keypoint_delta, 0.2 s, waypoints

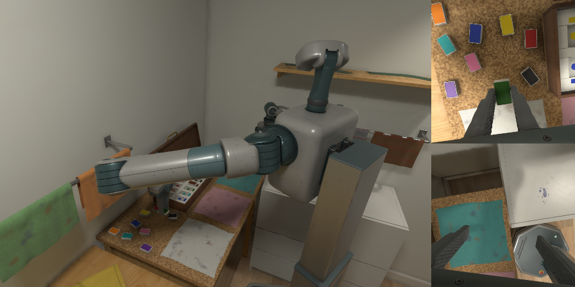R 335 696 1354, 0 100 0, 75 0 -66, 128. L -208 800 903, 0 100 0, 40 0 92, 29. Base. Camera 910, 2 44 90, 100 -4 0

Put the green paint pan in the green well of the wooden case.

R501500499499499501499499501 L524500562499499498502500506 B500500500
